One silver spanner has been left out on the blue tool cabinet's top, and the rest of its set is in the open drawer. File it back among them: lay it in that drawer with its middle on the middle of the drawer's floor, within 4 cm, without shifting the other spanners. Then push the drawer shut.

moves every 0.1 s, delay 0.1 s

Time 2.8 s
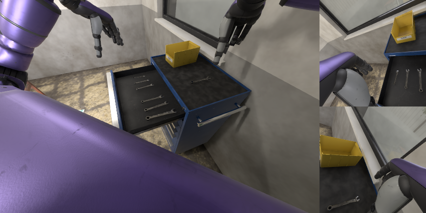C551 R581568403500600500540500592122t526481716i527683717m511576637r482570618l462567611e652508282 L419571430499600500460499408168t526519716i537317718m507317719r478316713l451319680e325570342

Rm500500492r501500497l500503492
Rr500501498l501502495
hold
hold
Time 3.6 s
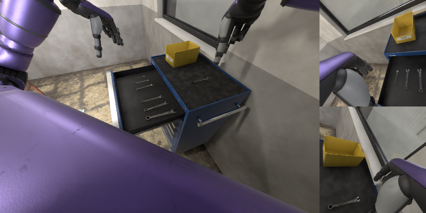C551 R580568404501600499532501595101t527492718i526664719m511576630r483570616l463569605e653509281 L419571430499600500460499408168t526519716i537317718m507317719r478316713l451319680e325570342

R496499499501490501500t500513500i500488500
R496500499501490501500t500513500i500487500
R496500500501490501500t500513500i500488500
R495500500500491501500t500512500i500488500
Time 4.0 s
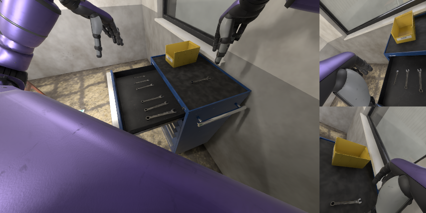C551 R578568404501600500515500599075t527510718i526647719m511576630r483570616l463569605e655512280 L419571430499600500460499408168t526519716i537317718m507317719r478316713l451319680e325570342

R497499499500495501500t500512500i500488500
Rt500511500i500488500
Rt500511500i500488496
Rt500510500i500488489
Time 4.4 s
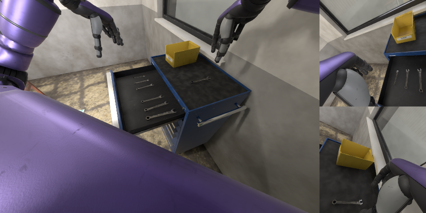C551 R577568404500600500512500599052t527525718i526630717m511576630r483570616l463569605e656513280 L419571430499600500460499408168t526519716i537317718m507317719r478316713l451319680e325570343

R499499499t500510500i502488482
Rt500510494i503489483
R499498498t500510488i502490490
Rt501509484i500497497
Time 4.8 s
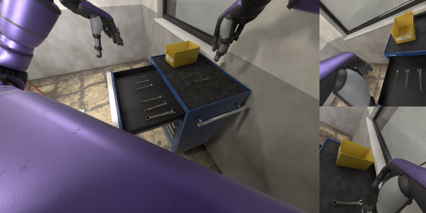C551 R577568404500600500512500599031t527538709i529616698m511576630r483570616l463569605e656513280 L419571430499600500460499408168t526519716i537317718m507317719r478316713l451319680e325570342

Rt501509484i500497500
Rt501510493i500499500
R499499499t500505503i501493498m500501498r500500498l500500498
R499499498500499500500t499496505i500498500m500501501r499500500l500500499
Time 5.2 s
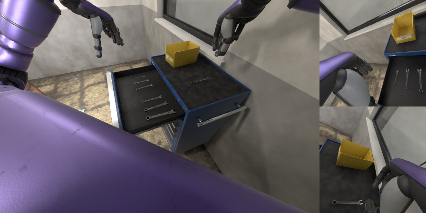C551 R577568404500600500512500599021t528548700i529614698m511576629r483570615l463569604e656513280 L419571430499600500460499408168t526519716i537317718m507317719r478316713l451319680e325570342

Rt501500496
Rm500500502r500500501l501500501
Rt502505495
R499499499
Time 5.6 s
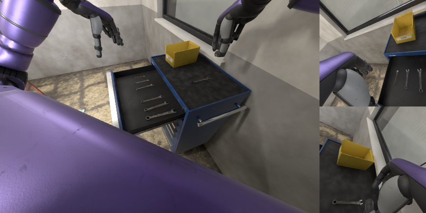C551 R577568404500600500511500599021t529548696i529614698m511576630r483570616l463569604e657513280 L419571430499600500460499408168t526519716i537317718m507317719r478316713l451319680e325570342

R498500499t500503499
R497505499500498500500e495506507
R494513500499494499500e496505505
R490522500499490499500e496504505
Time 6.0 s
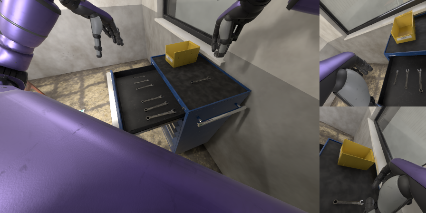C551 R576571404501600499507501600018t529550695i529614698m511576630r483570616l463569604e656512280 L419571430499600500460499408168t526519716i537317718m507317719r478316713l451319680e325570343

R488530501499487500500e497504504
R488534500499485500500e497501503
R490536500500485501500e498501502
R492536500501485502500e499502502
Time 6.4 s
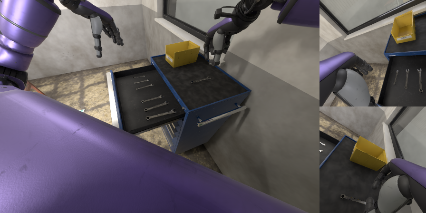C551 R571585405503600496486504599018t529551695i529614698m511576630r483570616l463569604e655509279 L419571430499600500460499408168t526519716i537317718m507317719r478316713l451319680e325570342

R496535500502487502500e501505501
R499530501503489503500e501504501
R501524500503491503500e501504501
R502517500503494502500e500505502
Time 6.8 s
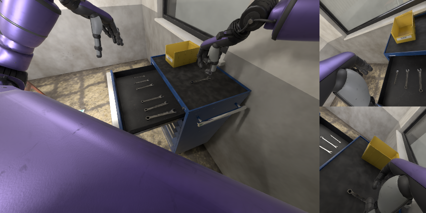C551 R570599406501600497468503595018t529551695i529614698m511576630r483570616l463569604e655507278 L419571430499600500460499408168t526519716i537317718m507317719r478316713l451319680e325570342

R502510499503497501500e499507504
R501504499502499501500e499509505
hold
hold
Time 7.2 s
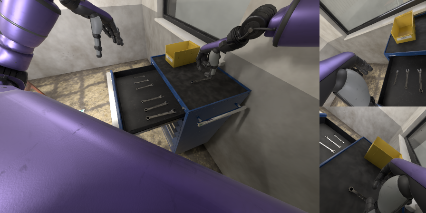C551 R571602406500600500465500594018t529551695i529614698m511576630r483570616l463569604e656506277 L419571430499600500460499408168t526519716i537317718m507317719r478316713l451319680e325570343

hold
R500501499i500498499
R500508499500501500500t500501500i500497499
R500516499t501507498i502491497m500500496r500500497l500500497
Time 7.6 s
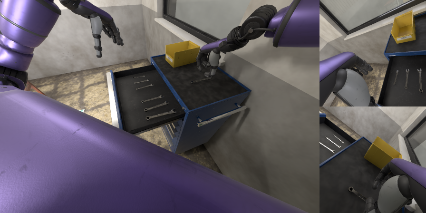C551 R571604406500600500466500594017t529551695i529612698m511576630r483570616l463569604e656506277 L419571430499600500460499408168t526519716i537317718m507317719r478316713l451319680e325570343

R499523499500501500500t500502500i500498499m500501500r499500500l500499500
R499523499500502500500t501508498i501492497m500500497r500500497l500500497 L499500499
R499521498t500499502i499502502m500500503r500500502l500500502
R500518498t500502500i500496500m500500499r500501499l501500499e496516510
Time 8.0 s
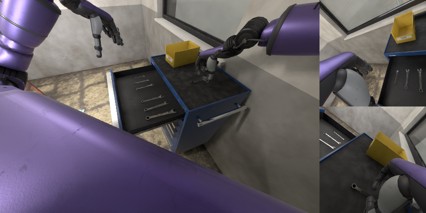C551 R571613406500600499467501594008t530557694i530607696m511576627r483570614l462569602e656510279 L419571430499600500460499408168t526519716i537317718m507317719r478316713l451319680e325570342

R500514499t499496502i499503502m500501503r500500502l501500502
R499507499501500500500
R499502498
R499502498t500499500i499504502
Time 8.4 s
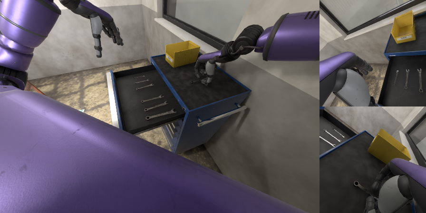C551 R571617407500600500467500594012t529554696i530608697m511576630r483570615l463568604e656511280 L419571430499600500460499408168t526519716i537317718m507317719r478316713l451319680e325570343

Ri499504502
hold
Rt500506500i500499502
R500501498i500497502
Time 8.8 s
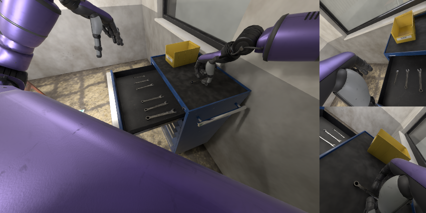C551 R571617407500600500467500594011t529555696i530608697m511576630r483570615l463568604e656511280 L419571430499600500460499408168t526519716i537317718m507317719r478316713l451319680e325570343

R500500498
Rt500503500i500496501
R500501498i500495500
Rt500502500i501495500
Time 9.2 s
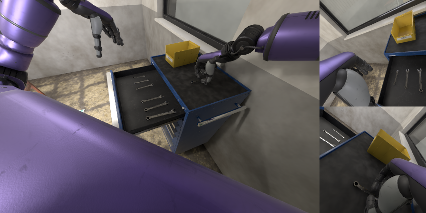C551 R571616407500600500467500595003t529561696i531603698m511576630r483570615l463568604e656511280 L419571430499600500460499408168t526519716i537317718m507317719r478316713l451319680e325570343

Rt500503500i501495500
Rt500503500i500495500
Rt500503500i500495500
Rt500504500i500496501
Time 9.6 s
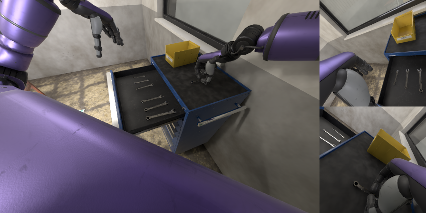C551 R571617407500600500467500595000t529564696i531598698m511576630r483570615l463568604e656511280 L419571430499600500460499408168t526519716i537317718m507317719r478316713l451319680e325570343

Rt500504500i500496501
Rt500504500i500495501
Rt500500499i500499499
Rt501502498i501497498m500500498r500500498l500500498
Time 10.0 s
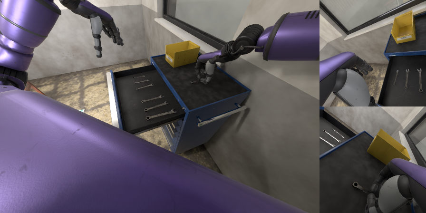C551 R571616407500600500467500595000t529566697i531596699m511576630r483570615l463568604e656511280 L419571430499600500460499408168t526519716i537317718m507317719r478316713l451319680e325570343

Rt501503497i501497497m500499494r500500495l501500495
R499498497r500500495
R499495497t500504499i500497499m500500494r500500495l501501496
R499491498m500500494r500501495l501501496
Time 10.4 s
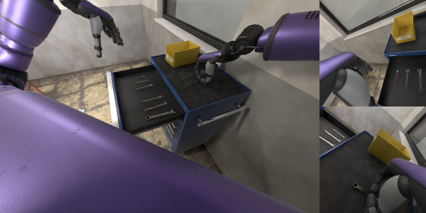C551 R571616406500600500467500595000t529566695i532595697m512576622r483570609l463569599e656511279 L419571430499600500460499408168t526519716i537317718m507317719r478316713l451319680e325570342

R499489499m500500494r500501495l501501496
R499486499m500500495r500501495l500501496
R500484499m500500495r499501495l500501496
R500482499m500501496l500501497
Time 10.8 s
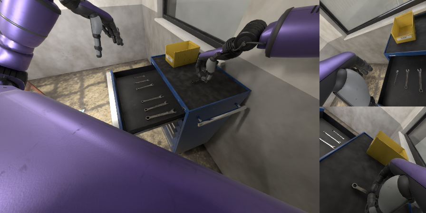C551 R571610407500600500467500594000t529567696i532595698m512576615r483571603l462571593e656509278 L419571430499600500460499408168t526519716i537317718m507317719r478316713l451319680e325570342

R500482498i501496499m500502497r499502497l500502497
R499488498
Rr500503499
hold
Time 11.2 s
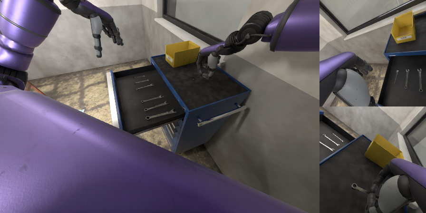C551 R571606406500600500467500594000t529567696i532595698m512578613r483573601l462573591e656507278 L419571430499600500460499408168t526519716i537317718m507317719r478316713l451319680e325570342

R500499500
R499497499 L498500498
R495491498 L496502493501501499500
R490487498 L493505488501502498500
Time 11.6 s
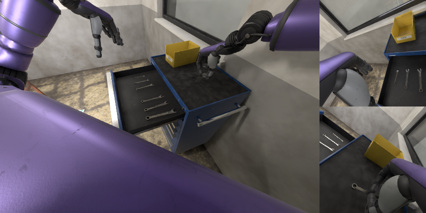C551 R571605406500600500467500594000t529567696i532595698m512578613r483574601l462573591e656507278 L418571429500600500459500409168t526519716i537317718m507317719r478316713l451319680e324569341

R487487497 L490506486502502498500e485496483
R485492497 L490507487501501497500e481487479
R486497498 L490507487501501497500e480479477
R486498498e489506512 L489508487e477469473
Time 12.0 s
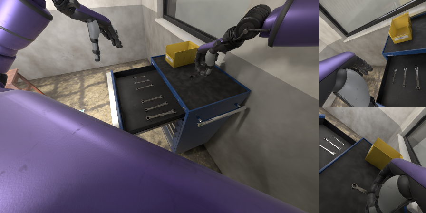C551 R565602406500600500467500594000t529567696i532595698m512578613r483574601l462573591e653504279 L416574425502600502457503410168t526519716i537317718m507317719r478316713l451319680e312560328

R486497498e489505511 L488507486501501498500e479459469
R486494497 L490504487501501497500e484461472
R488498496 L493503487502501496500
R489499499 L494503490502501497500
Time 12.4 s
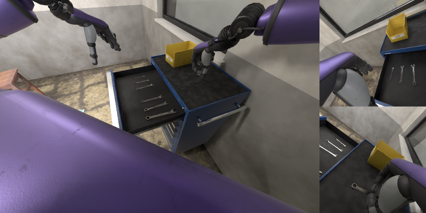C551 R560601406500600500467500594000t529567696i532595698m512578613r483574601l462573591e649502281 L414578420504600503454504411168t526519716i537317718m507317719r478316713l451319680e303536310

R489500498 L494504490502501497500e497484488
R487498498501499500500 L493504490502501497500
R487497497 L493504489501501497500
R488498498 L493503489501501497500
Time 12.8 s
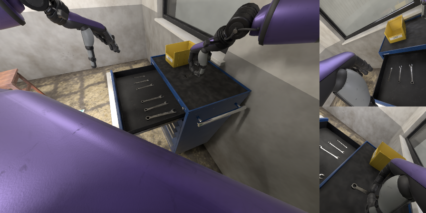C551 R555601405500600500466500594000t529567696i532595698m512578613r483574601l462573591e646502283 L412579417507600505453507412168t526519716i537317718m507317719r478316713l451319680e300522297

R489499498 L493504490501501498500e499505501
R489500498 L494505490501501498500
R482499498 L491508485501501498500
R470498497 L486513476502503497500
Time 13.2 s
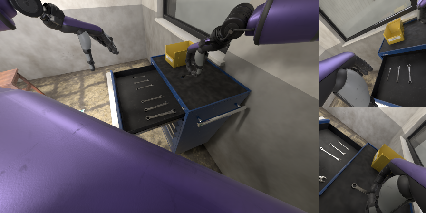C551 R548602405500600500467500594000t529567696i532595698m512578613r483574601l462573591e643501284 L409583412511599507451512414168t526519716i537317718m507317719r478316713l451319680e299516287

R460498495500499500500 L481517468503504495500
R453498495501499500500e469505521 L478519464503505494500
R451499495e466502520 L477521462503506494500
R453499496e467504519 L478522464502505495500
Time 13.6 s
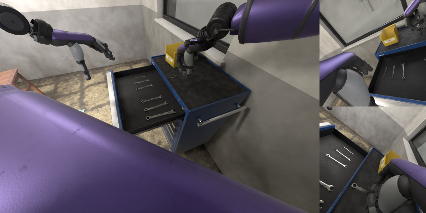C551 R531601404500600499466501594000t529567696i532595698m512578613r483574601l462573591e631499291 L402590399520597513446522419168t526519716i537317718m507317719r478316713l451319680e297512262

R457498496e471507517 L479520466500505496500
R461498496501499501500e473508516 L481519468499505497500
R463498497e475509515 L481518470499505497500
R462498496t501504499i501496498r499500499e477513515 L481518470500505497500
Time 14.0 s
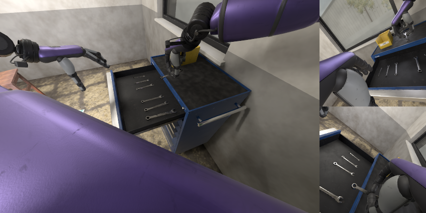C551 R512601403500600499465501594000t529567696i532595698m512578613r483574601l462573591e618497295 L395599385530594517443532425168t526519716i537317718m507317719r478316713l451319680e295524242

R461498495502499501500e481524518 L481518469500505497500
R461499496e485537521 L481518469500505497500
R462499497e485545523 L480518470500506497500
R461502497e483548522 L480520470500507496500e501526489
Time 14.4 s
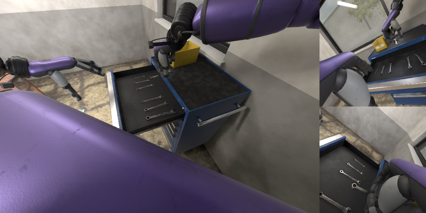C551 R498601402500600500465500594000t530567696i532595698m512578613r482574600l462573591e610506302 L389606374536591520440539430168t526519716i537317718m507317719r478316713l451319680e296543224

R459504497e480550521 L480522469500507495500e502521490
R458507495500498501500e476554521 L481525470501507495500e502524490
R457514496e473550518 L485532472500506496500
R459524496e469537514 L489539477499504498500
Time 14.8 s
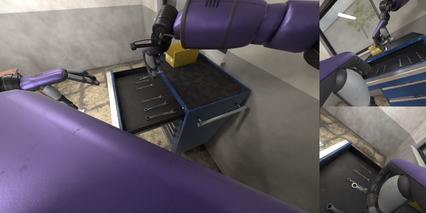C551 R478605401500600499463501593000t530567696i532595698m512578613r482574600l462573591e600522309 L383619361547586521438549439168t526519716i537317718m507317719r478316713l451319680e302560211

R469538497e477534510 L495546484497502500500
R481546498502500501500 L500547491497501501500
R493551499 L505541497
R499552498 L506532500
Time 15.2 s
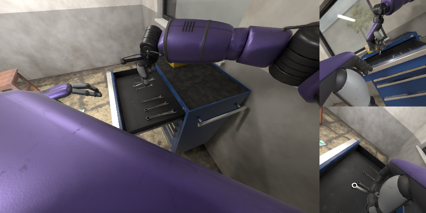C551 R471622400501600499463501593000t530567696i532595698m512578613r482574600l462573591e591533312 L384636358548585520438549439168t526519716i537317718m507317719r478316713l451319680e303569210

R501546498e505549504 L503521500
R502539498e505561503 L502513499
R502532498e504559501 L500506499
R501525499e501548499
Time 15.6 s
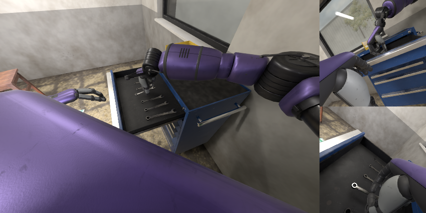C551 R471639400500600500463500593000t530567696i532595698m512578613r482574600l462573591e593552313 L385643359547586519437547438168t526519716i537317718m507317719r478316713l451319680e302570212

R500515498e501534498 L499499498
R500506498e498524499
R500503498e499514499
Re497509500
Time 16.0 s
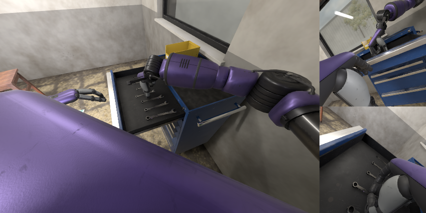C551 R471644400499600500463500593000t530566696i532595698m512578613r482574600l462573591e593561313 L385643358546587519437547438168t526519716i537317718m507317719r478316713l451319680e302569212

R500500499
hold
hold
hold
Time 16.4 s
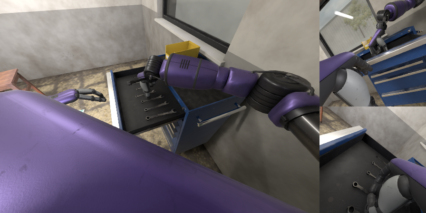C551 R471644400499600500463500593000t530566696i532595698m512578613r482574600l462573591e594561313 L385643359546587519437547438168t526519716i537317718m507317719r478316713l451319680e302569212

L499499499
L499498499
hold
hold
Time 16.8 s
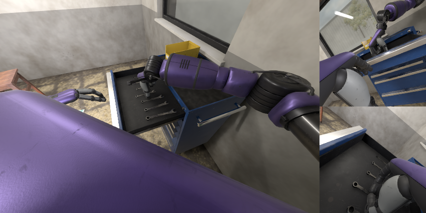C551 R471644400499600500463500593000t530566696i532595698m512578613r482574600l462573591e594561313 L385643359546587519437547438168t526519716i537317718m507317719r478316713l451319680e303569212

hold
R500499499500500499500t500503499i500497499
Rt500501500i500499500
R500498499t500499500i500501500l500500501
